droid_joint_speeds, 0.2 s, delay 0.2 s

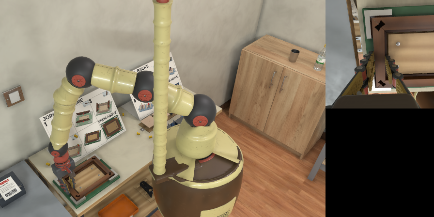R joints -63 63 4 97 1 17 42, 294 521 40, -1 0 -100, 35 -94 0, 24. Torso joints 421. Base. Camera -712 530 1299, 69 -34 -64, -42 -91 3

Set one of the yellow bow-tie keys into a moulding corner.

[0.00, -0.04, 0.00, 0.03, 0.00, 0.01, 0.00, 0.71, 0.000, 0.000, 0.000, 0.00]
